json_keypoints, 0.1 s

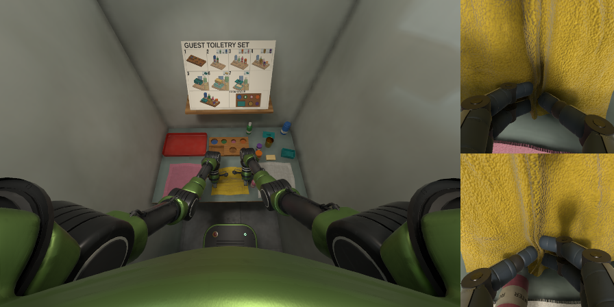R 460 -97 818, 0 0 -100, 100 2 0, 1, tips 0 -8 142, 12 10 144, -12 10 144. L 448 97 817, 4 0 -100, -100 -2 -4, 3, tips 0 9 142, 12 -12 145, -12 -10 145. Base. Head 0 60. Camera 101 0 1808, 49 0 -87, 0 -100 0
{"right": {"points": [460.3, -97.6, 937.9, 449.3, -97.4, 817.9, 470.4, -97.0, 817.8], "thumb": [0.0, -8.0, 141.6], "index": [11.5, 10.2, 144.4], "middle": [-11.5, 10.3, 144.5]}, "left": {"points": [443.1, 97.0, 937.2, 436.7, 96.9, 816.8, 459.7, 97.4, 817.8], "thumb": [0.0, 9.0, 141.9], "index": [11.5, -11.8, 144.9], "middle": [-11.5, -10.5, 144.6]}, "base": [0.0, 0.0, 0.000], "head": [0.002, 1.051]}

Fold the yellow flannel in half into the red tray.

{"right": {"points": [459.6, -97.6, 939.0, 450.0, -97.3, 818.9, 470.0, -96.9, 819.0], "thumb": [0.0, 11.0, 130.6], "index": [11.5, -6.7, 136.4], "middle": [-11.5, -7.4, 136.5]}, "left": {"points": [442.3, 97.9, 938.4, 438.3, 97.9, 818.1, 458.3, 98.3, 819.1], "thumb": [0.0, -10.7, 131.0], "index": [11.5, 6.8, 136.8], "middle": [-11.5, 7.0, 136.7]}, "base": [0.0, 0.1, 0.000], "head": [0.004, 1.051]}
